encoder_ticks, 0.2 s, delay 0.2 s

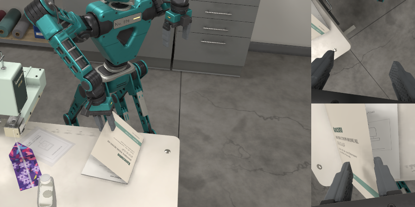R joints -27 135 -2 113 -51 31 69, 427 -347 136, 23 15 -96, -76 -58 -28, 38. L joints 134 8 -103 75 -47 97 -116, 409 -5 401, 0 0 -100, 0 100 0, 94. Torso joints 142. Camera 1359 -998 1155, -57 54 -62, 65 76 7
1736,3584,2026,3337,1466,2396,2829,38,3574,2143,882,2897,1517,3155,731,94,142

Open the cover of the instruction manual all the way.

1667,3596,2184,3238,1539,2459,2821,29,3575,2142,882,2896,1517,3156,731,94,142
